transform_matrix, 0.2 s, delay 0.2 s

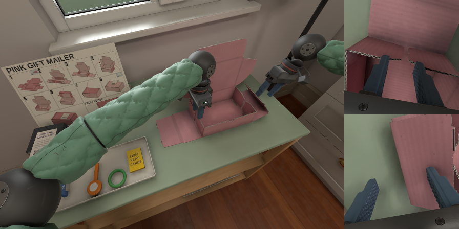R 853 -315 74, -2 35 -94, -5 93 35, 69. L 831 1 85, -7 -1 -100, 100 6 -7, 35. Base. Camera 482 161 579, 59 -9 -80, -23 -97 -6
right matrix: -0.998 -0.055 -0.024 0.853 -0.060 0.934 0.353 -0.315 0.003 0.354 -0.935 0.074; gripper: 0.069
left matrix: -0.063 0.995 -0.071 0.831 0.998 0.063 -0.010 0.001 -0.005 -0.071 -0.997 0.085; gripper: 0.035
base: 0.000 0.000 0.000

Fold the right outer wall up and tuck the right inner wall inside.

right matrix: -0.998 -0.051 -0.032 0.850 -0.060 0.864 0.500 -0.254 0.002 0.501 -0.866 0.079; gripper: 0.070
left matrix: -0.063 0.995 -0.072 0.830 0.998 0.062 -0.010 0.001 -0.006 -0.073 -0.997 0.074; gripper: 0.038
